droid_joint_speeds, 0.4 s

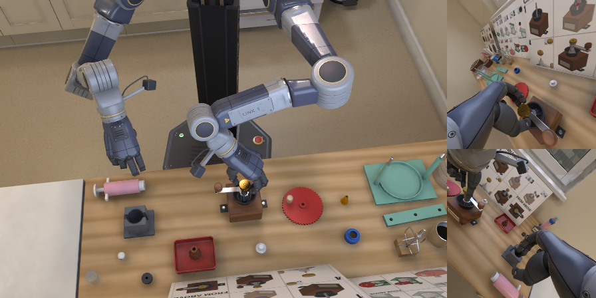R joints 38 45 -51 111 38 -96 11, 485 -141 995, 0 0 -100, 91 41 0, 33, tips 15 23 124, 24 70 125, 7 70 125, -10 40 66, -21 39 60. L joints 17 86 -99 84 64 -109 140, 503 140 940, 0 0 -100, -27 -96 0, 32, tips 15 -23 124, 24 -70 125, 6 -71 125, -10 -40 66, -22 -39 59. Torso joints 594. Base. Camera 995 147 1929, -51 -6 -85, -9 100 -2

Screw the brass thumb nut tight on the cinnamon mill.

[0.02, -0.01, -0.02, 0.00, 0.00, 0.02, 0.00, 0.66, 0.000, 0.000, 0.000, 0.000, 0.000, 0.000, 0.000, 0.000, 0.000, 0.000, 0.000, 0.000, 0.000, 0.000, 0.000, -0.41, 0.31, -0.57, -0.97, 1.39, 0.04, 1.17, 0.67, 0.000, 0.000, 0.000, 0.000, 0.000, 0.000, 0.000, 0.000, 0.000, 0.000, 0.000, 0.000, 0.000, 0.000, 0.000, 0.004, 0.000, 0.000, 0.000]
